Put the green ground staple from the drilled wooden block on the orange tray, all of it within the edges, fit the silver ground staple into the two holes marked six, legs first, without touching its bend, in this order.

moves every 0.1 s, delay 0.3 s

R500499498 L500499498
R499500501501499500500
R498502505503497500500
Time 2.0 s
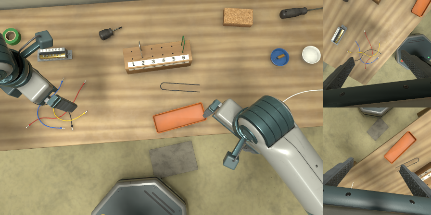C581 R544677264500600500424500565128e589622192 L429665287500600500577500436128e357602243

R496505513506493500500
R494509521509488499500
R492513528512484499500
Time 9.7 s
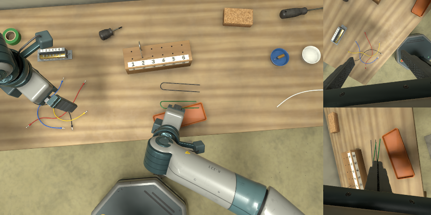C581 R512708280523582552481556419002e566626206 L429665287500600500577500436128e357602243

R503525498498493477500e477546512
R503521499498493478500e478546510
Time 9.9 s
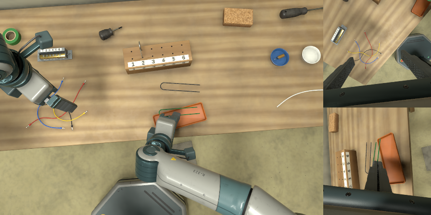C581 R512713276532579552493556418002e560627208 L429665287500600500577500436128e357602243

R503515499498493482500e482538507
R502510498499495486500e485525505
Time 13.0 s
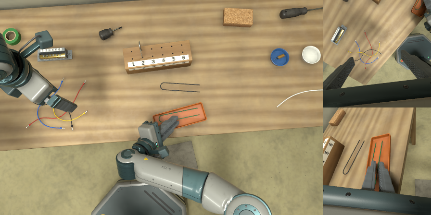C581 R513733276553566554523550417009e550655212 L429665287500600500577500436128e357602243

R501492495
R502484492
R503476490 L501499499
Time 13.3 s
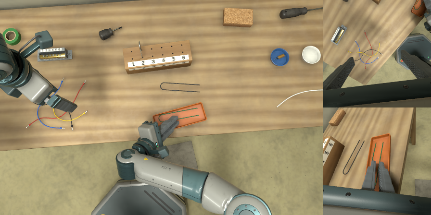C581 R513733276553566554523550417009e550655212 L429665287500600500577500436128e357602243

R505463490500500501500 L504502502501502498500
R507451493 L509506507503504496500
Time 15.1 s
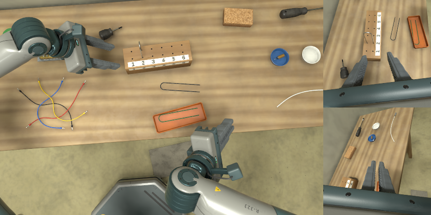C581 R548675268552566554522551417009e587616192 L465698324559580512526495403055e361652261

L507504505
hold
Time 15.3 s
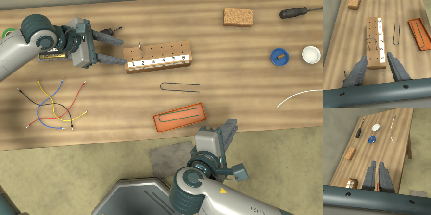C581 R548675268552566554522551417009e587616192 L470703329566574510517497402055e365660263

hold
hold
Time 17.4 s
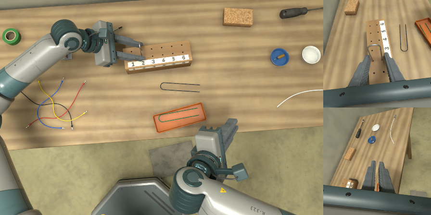C581 R548675268552566554522551417009e587616192 L482715333570571510515500401039e374674267

hold
hold
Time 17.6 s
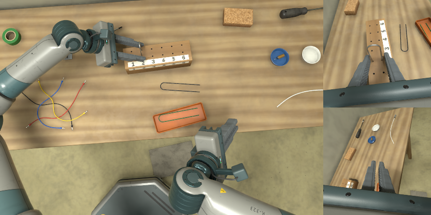C581 R548675268552566554522551417009e587616192 L483716333570571511515500401039e374674267

L500499498
hold
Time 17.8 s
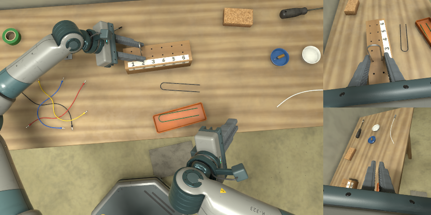C581 R548675268552566554522551417009e587616192 L483715333570571511515500401029e374674267

hold
L500494498
L500488498
L500476498
L500467498
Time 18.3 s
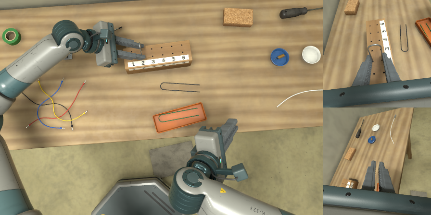C581 R548675268552566554522551417009e587616192 L483715333570571511515500401029e374674267

L500460498
L501458498
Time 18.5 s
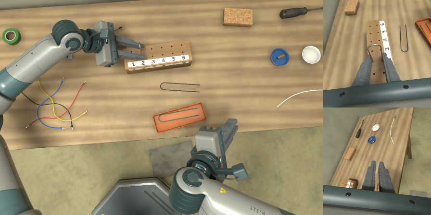C581 R548675268552566554522551417009e587616192 L483714333570571510515500401029e374673267

L503462499
L508469500
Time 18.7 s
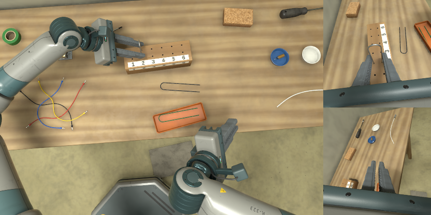C581 R548675268552566554522551417009e587616192 L483708333570571511515500401029e374671268

L521480502
L537489504
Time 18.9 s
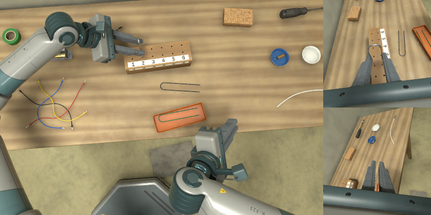C581 R548675268552566554522551417009e587616192 L483701333570571510515500401029e375669269

L553496506500500499500
L563498507
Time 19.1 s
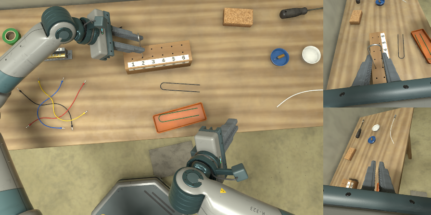C581 R548675268552566554522551417009e587616192 L484696333570571511515500401029e377670271

L565500508
L561501507
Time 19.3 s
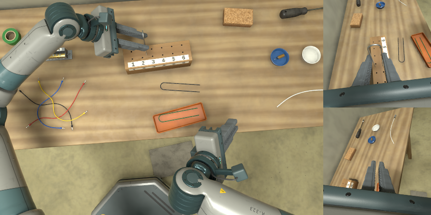C581 R548675268552566554522551417009e587616192 L491695334570571510514500401029e385673274

L546505505
L531508502
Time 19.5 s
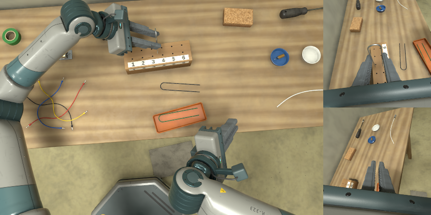C581 R549675268552566554522550417009e587616192 L502695336570570510514499401029e396677279

L515507501
L506504499
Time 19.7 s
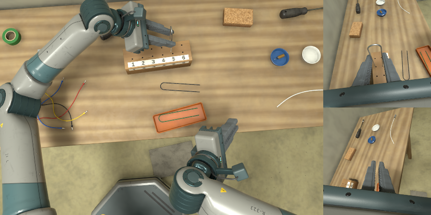C581 R549675268552566554522551417009e587616192 L512695337570571510514499401029e405679281

hold
hold
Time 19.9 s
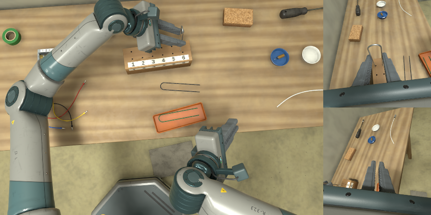C581 R549675268552566554522551417009e587616192 L517697338570571510515499401029e408680282

hold
hold
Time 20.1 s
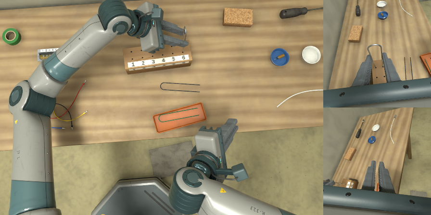C581 R548675268552566554522551417009e587616192 L518698338570570510515500401029e408680282

L500500499
L500502499500499500500
L501503499
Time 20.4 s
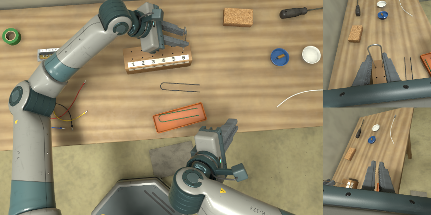C581 R549675268552566554522551417009e587616192 L518698338570570510515500401029e408680282

L501503498
L500503498
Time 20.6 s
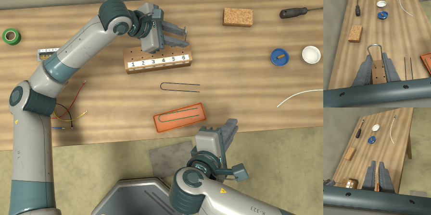C581 R548675268552566554522551417009e587616192 L518698338570570510515500401029e408680281

L500503498
L500503499
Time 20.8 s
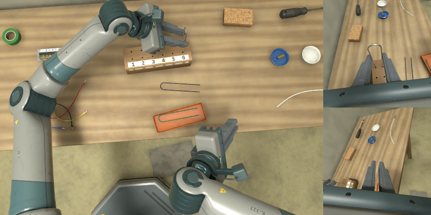C581 R548675268552566554522551417009e587616192 L518699338570570511516500401029e408681281

L500503499
L500505499
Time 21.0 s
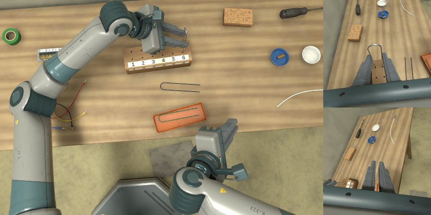C581 R548675268552566554522551417009e587616192 L518700338570570511516500401029e408681281

L500506498
L500508498
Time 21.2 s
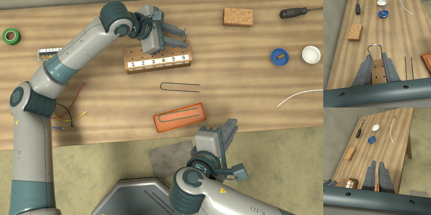C581 R548675268552566554522551417009e587616192 L518701338570570511516500401029e408681281

L500506499
L500505499
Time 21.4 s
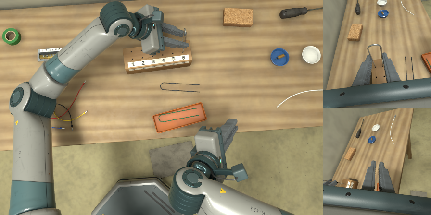C581 R548675268552566554522551417009e587616192 L518702338570570511516500401029e408682281

L500505498
L500505498
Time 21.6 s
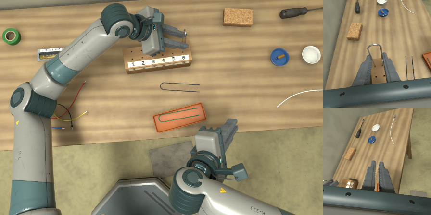C581 R548675268552566554522551417009e587616192 L518703338570570511516500401029e407682281

L500506498
L500506499
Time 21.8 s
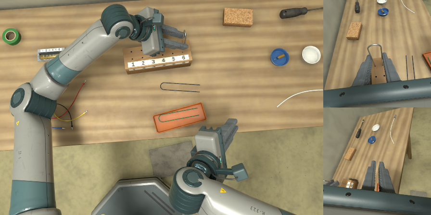C581 R548675268552566554522551417009e587616192 L518704338570570511516500401029e407683280

L500506499
L500505499
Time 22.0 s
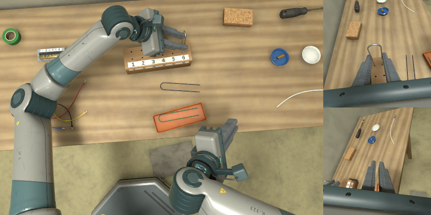C581 R548675268552566554522551417009e587616192 L518706338570570511515500401029e407683280

L500505498
L500505498
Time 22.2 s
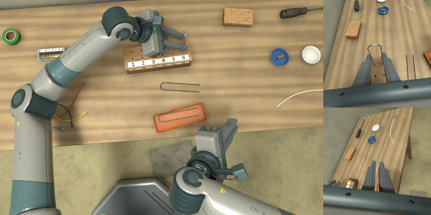C581 R548675268552566554522551417009e587616192 L518707338570570511516500401029e407684280

L500506498
L500506498
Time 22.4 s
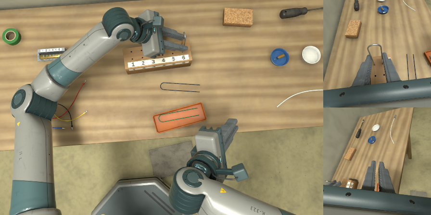C581 R548675268552566554522551417009e587616192 L518708338570570511516500401029e407684280

L500506499
L500506499
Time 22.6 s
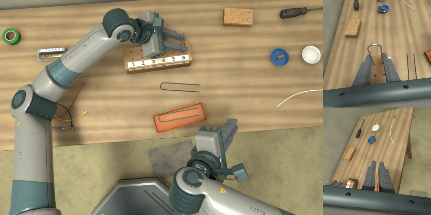C581 R548675268552566554522551417009e587616192 L518709338570570511516500401029e407685279

L500506499
L500506498
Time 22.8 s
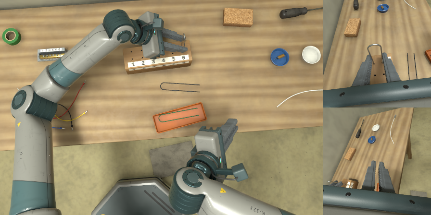C581 R548675268552566554522551417009e587616192 L518711338570570511516500401029e407686279

L500505498
L500505498
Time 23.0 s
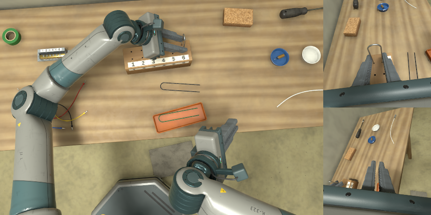C581 R548675268552566554522551417009e587616192 L518712338570570511516500401029e407686279

L500505498
L500505498
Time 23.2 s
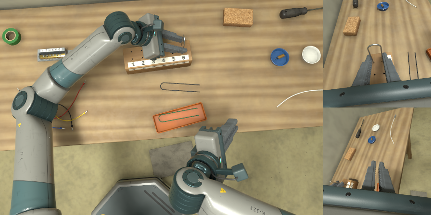C581 R548675268552566554522551417009e587616192 L518713338570570511516500401029e407687279

L500504499
L500502499500500501500
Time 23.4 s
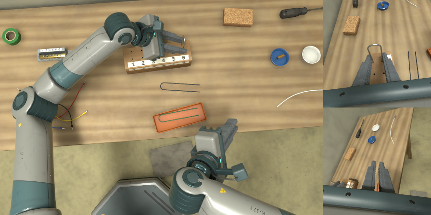C581 R548675268552566554522551417009e587616192 L518714338570570511516500401029e407687278

hold
L500500498
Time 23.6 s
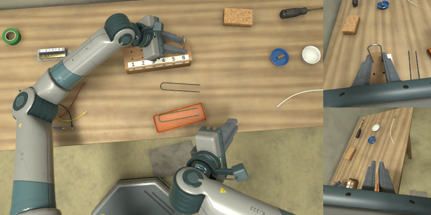C581 R548675268552566554522551417009e587616192 L518715338570570511516500401029e407688278

hold
hold
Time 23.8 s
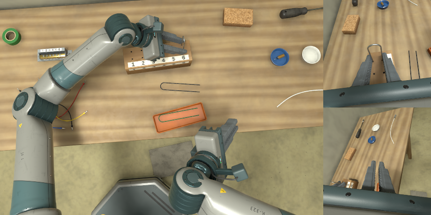C581 R548675268552566554522551417009e587616192 L518715338570571511516500401029e407687278

L500500498500500500524
hold
hold
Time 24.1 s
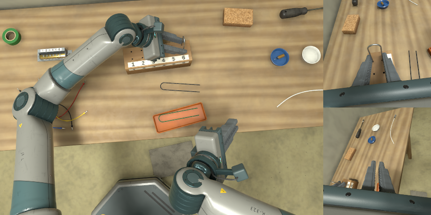C581 R548675268552566554522551417009e587616192 L518715338570571511516500401029e407688278

hold
L497495498
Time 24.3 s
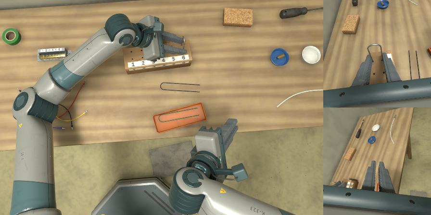C581 R548675268552566554522551417009e587616192 L518716338570571511516500401052e407688278

L493491498
L484482497
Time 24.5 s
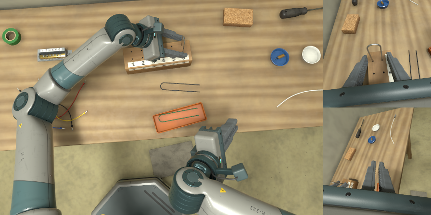C581 R548675268552566554522551417009e587616192 L518716338570571511516500401053e407688278

L474471495
L467460493
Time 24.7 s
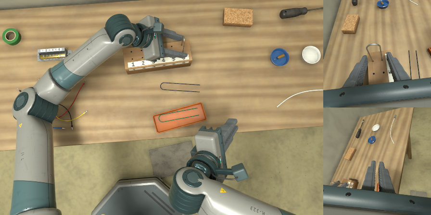C581 R548675268552566554522551417009e587616192 L518715338570571511516500401053e406687278

L465452492e471472500
L466447493e474471500
